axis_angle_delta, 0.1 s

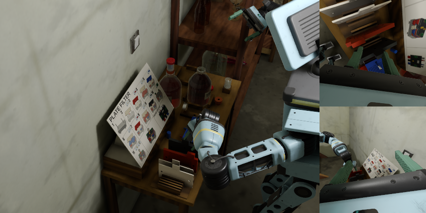R 393 -169 578, 47 88 -7, 81 -40 43, 110. L 446 204 168, 36 0 -93, 83 -47 31, 50. Base. Camera 67 1290 1544, 31 -64 -71, -90 -44 0

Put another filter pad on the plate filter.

right position: 0.0 0.0 0.0
left position: 0.3 2.7 0.0; rotation: -0.62 0.51 0.60 9.3
